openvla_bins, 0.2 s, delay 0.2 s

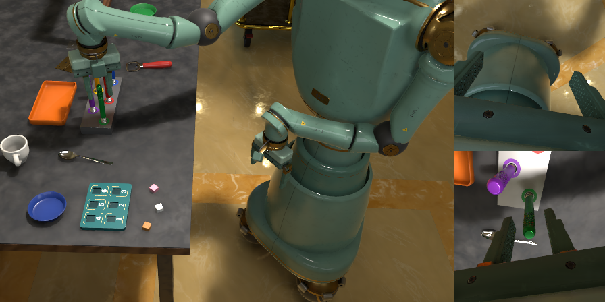R -320 -149 1213, -7 69 72, 92 -24 32, 38. L 122 62 1415, -7 69 72, -65 -58 50, 110. Camera 1712, 7 -69 -72

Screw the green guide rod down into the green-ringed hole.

138 116 115 121 119 136 89 128 128 128 128 128 128 255
